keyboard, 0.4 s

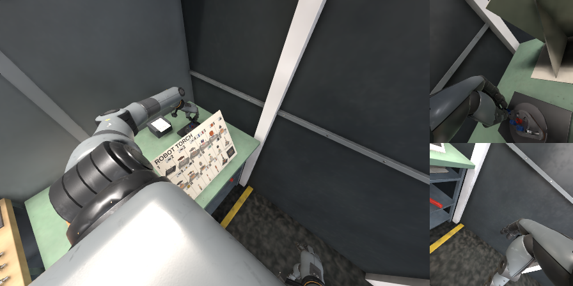R 308 710 -16, 0 100 1, 64 -1 77, 96, tips 17 -13 122, 29 106 123, 6 107 125, -18 107 121. L -139 624 689, -2 99 14, -94 3 -33, 0, tips 16 -38 123, 24 -56 124, 6 -53 125, -13 -41 60. Base. Head 40 52. Camera 1544, 0 78 62, 100 0 0

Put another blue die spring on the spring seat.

L> d2 f10 s1 thumb 1 0 0 index 0 0 1
